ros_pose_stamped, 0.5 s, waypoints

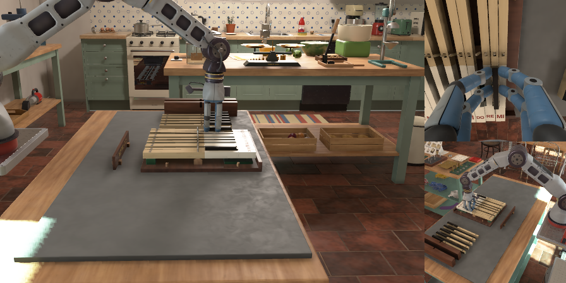R 917 205 894, -3 0 -100, 0 100 0, 7, tips 18 -11 147, 18 12 147, -18 12 146, -18 -11 147. Base. Camera 866 -1159 1286, 4 95 -31, 100 -4 1
pose: {position: {x: 0.9174, y: 0.2046, z: 0.8944}, orientation: {x: -0.001, y: -1.000, z: 0.000, w: 0.016}}
gripper: {position: 0.0072}
thumb: {thumb_x: 0.0182, thumb_y: -0.0113, thumb_z: 0.1470}
index: {index_x: 0.0184, index_y: 0.0119, index_z: 0.1471}
middle: {middle_x: -0.0184, middle_y: 0.0122, middle_z: 0.1463}
ring: {ring_x: -0.0184, ring_y: -0.0111, ring_z: 0.1467}
base: {forward: 0.0000, left: 0.0000, turn_left: 0.000}

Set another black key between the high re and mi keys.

pose: {position: {x: 0.9173, y: 0.2041, z: 0.8949}, orientation: {x: -0.001, y: -1.000, z: -0.001, w: 0.017}}
gripper: {position: 0.0164}
thumb: {thumb_x: 0.0182, thumb_y: -0.0161, thumb_z: 0.1468}
index: {index_x: 0.0184, index_y: 0.0170, index_z: 0.1469}
middle: {middle_x: -0.0184, middle_y: 0.0172, middle_z: 0.1462}
ring: {ring_x: -0.0184, ring_y: -0.0159, ring_z: 0.1465}
base: {forward: 0.0000, left: -0.0002, turn_left: 0.000}
